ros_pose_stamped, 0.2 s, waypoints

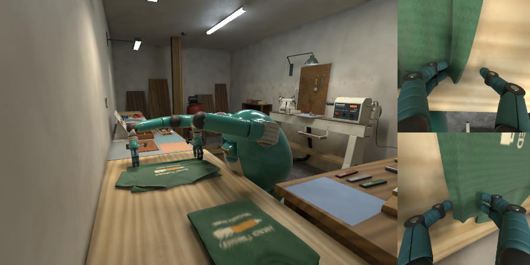R 670 -235 27, 0 42 -91, 0 91 42, 52, tips 0 -31 143, 12 38 147, -12 38 147. L 262 -233 24, 0 -1 -100, 0 -100 1, 60, tips 0 39 146, 12 -37 147, -12 -40 146. Base. Camera 712 940 474, -36 -91 -21, -93 37 0
right_pose: {position: {x: 0.6698, y: -0.2354, z: 0.0272}, orientation: {x: -0.002, y: 0.977, z: 0.215, w: 0.000}}
right_gripper: {position: 0.0519}
right_thumb: {thumb_x: 0.0000, thumb_y: -0.0308, thumb_z: 0.1434}
right_index: {index_x: 0.0115, index_y: 0.0384, index_z: 0.1467}
right_middle: {middle_x: -0.0115, middle_y: 0.0379, middle_z: 0.1467}
left_pose: {position: {x: 0.2623, y: -0.2326, z: 0.0244}, orientation: {x: 1.000, y: 0.000, z: 0.001, w: 0.004}}
left_gripper: {position: 0.0603}
left_thumb: {thumb_x: 0.0000, thumb_y: 0.0392, thumb_z: 0.1456}
left_index: {index_x: 0.0115, index_y: -0.0367, index_z: 0.1468}
left_middle: {middle_x: -0.0115, middle_y: -0.0395, middle_z: 0.1463}
base: {forward: 0.0000, left: 0.0000, turn_left: 0.000}

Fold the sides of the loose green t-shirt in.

right_pose: {position: {x: 0.6694, y: -0.2386, z: 0.0206}, orientation: {x: -0.001, y: 0.977, z: 0.213, w: -0.003}}
right_gripper: {position: 0.0751}
right_thumb: {thumb_x: 0.0000, thumb_y: -0.0548, thumb_z: 0.1444}
right_index: {index_x: 0.0115, index_y: 0.0389, index_z: 0.1470}
right_middle: {middle_x: -0.0115, middle_y: 0.0384, middle_z: 0.1469}
left_pose: {position: {x: 0.2631, y: -0.2329, z: 0.0240}, orientation: {x: 1.000, y: 0.000, z: 0.001, w: 0.003}}
left_gripper: {position: 0.0644}
left_thumb: {thumb_x: 0.0000, thumb_y: 0.0395, thumb_z: 0.1456}
left_index: {index_x: 0.0115, index_y: -0.0383, index_z: 0.1468}
left_middle: {middle_x: -0.0115, middle_y: -0.0464, middle_z: 0.1458}
base: {forward: 0.0000, left: -0.0001, turn_left: 0.000}
